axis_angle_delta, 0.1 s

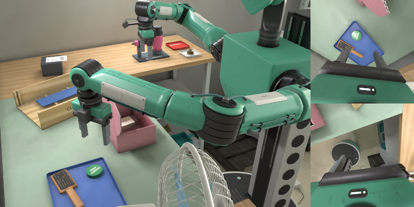R 402 -416 207, 0 0 -100, 0 -100 0, 110. L 725 124 174, 0 1 -100, -68 73 1, 74. Base. Camera 781 902 733, -26 -82 -50, -95 31 -1

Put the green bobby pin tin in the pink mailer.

right position: 0.0 0.0 0.0; rotation: -0.74 -0.68 0.01 0.1
left position: 1.5 -1.9 -5.2; rotation: -0.15 0.10 0.98 2.8
base: 0.0 0.0 0.0
